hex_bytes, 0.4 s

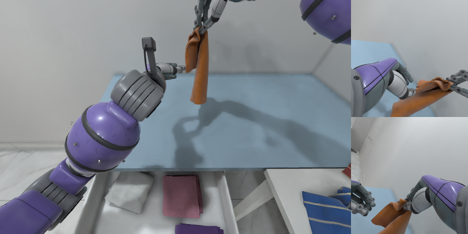R 68 122 474, -29 91 30, -64 -42 64, 1, tips 17 35 125, 21 52 126, 4 51 126, -13 47 121. L 5 215 411, 73 20 65, 68 -27 -68, 18, tips 15 -31 125, 21 -64 125, 4 -64 126, -12 -64 122. Base. Head 0 46. Camera 1279, 0 72 70, 100 0 0

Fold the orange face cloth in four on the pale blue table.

800800800800800800FFF800800800800800800800800800800800800801828874800800800CFF800800800800800800800800800800800800800800800800800
